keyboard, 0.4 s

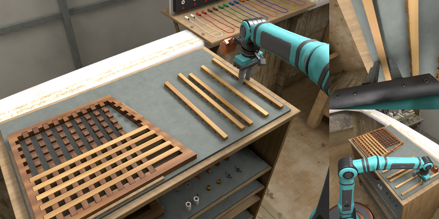R 319 753 1010, 0 100 0, -84 0 -54, 28. Camera 788, -1 67 74, 100 2 0

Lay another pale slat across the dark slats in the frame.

> r5 w1 x28
